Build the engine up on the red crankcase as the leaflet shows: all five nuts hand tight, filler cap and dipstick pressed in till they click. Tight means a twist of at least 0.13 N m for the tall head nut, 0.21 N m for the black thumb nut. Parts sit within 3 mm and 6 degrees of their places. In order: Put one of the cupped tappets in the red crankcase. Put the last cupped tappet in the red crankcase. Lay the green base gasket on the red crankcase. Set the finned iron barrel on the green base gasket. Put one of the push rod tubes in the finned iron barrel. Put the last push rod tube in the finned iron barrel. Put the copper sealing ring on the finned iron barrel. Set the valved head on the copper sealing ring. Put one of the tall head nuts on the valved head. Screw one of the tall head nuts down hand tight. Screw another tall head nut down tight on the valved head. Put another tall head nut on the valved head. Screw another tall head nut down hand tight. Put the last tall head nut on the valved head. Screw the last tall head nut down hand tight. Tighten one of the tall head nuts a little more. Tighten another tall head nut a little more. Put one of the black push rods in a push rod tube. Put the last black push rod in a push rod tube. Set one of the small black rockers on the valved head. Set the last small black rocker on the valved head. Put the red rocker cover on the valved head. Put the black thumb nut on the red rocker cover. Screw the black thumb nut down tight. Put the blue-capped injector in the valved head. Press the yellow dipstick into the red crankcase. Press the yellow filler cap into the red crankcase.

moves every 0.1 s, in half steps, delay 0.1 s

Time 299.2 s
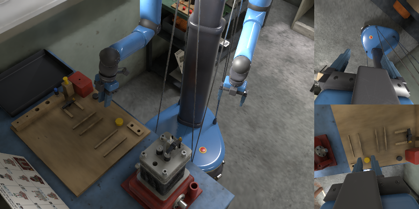C551 R453771473483597481427500568027e504727551 L599791495500600500406500535094e624708567

R428544562
R426544561500502500500
R426544561
R426544561
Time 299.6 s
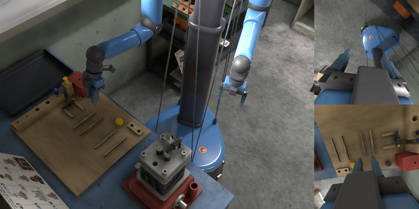C551 R437781486483597481427501569027e505727551 L599791495500600500406500535094e624708567

R426544561
R426544561
R426544561
R428546557
